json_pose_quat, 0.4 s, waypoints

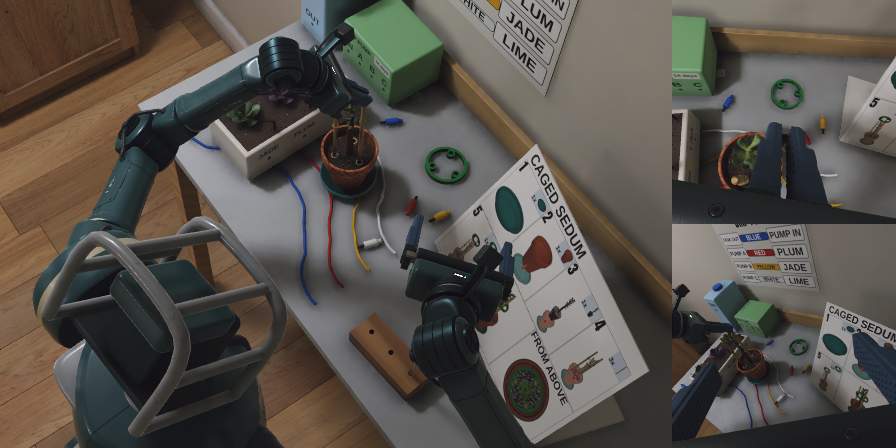R 431 -119 496, 74 54 -40, 55 -83 -11, 110. L 595 247 290, 64 -21 -74, -32 -95 0, 6. Base. Camera -122 -465 1623, 34 36 -87, 76 -65 2
{"right": {"position": [0.431, -0.119, 0.496], "rotation": [0.202, -0.809, -0.214, -0.508], "gripper": 0.110}, "left": {"position": [0.595, 0.247, 0.290], "rotation": [0.057, 0.919, -0.152, 0.359], "gripper": 0.006}, "base": [0.000, 0.000, 0.000]}

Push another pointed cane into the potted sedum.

{"left": {"position": [0.595, 0.247, 0.279], "rotation": [0.059, 0.920, -0.152, 0.357], "gripper": 0.000}}
